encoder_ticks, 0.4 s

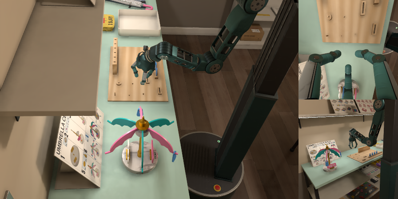R joints -24 10 108 -31 -79 -147, 492 99 192, 13 -9 -99, -95 26 -15, 42, tips 0 -30 153, 25 14 153, -25 15 153. Torso joints 833. Base. Camera 316 1183 1183, 8 -69 -72, -98 -19 7
1779,2164,3276,1700,1144,376,42,0,-30,153,25,14,153,-25,15,153,833,0,0,2048

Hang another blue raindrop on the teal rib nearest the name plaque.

1956,2151,3223,1654,1188,464,42,0,-29,152,25,14,153,-25,14,153,833,0,0,2048
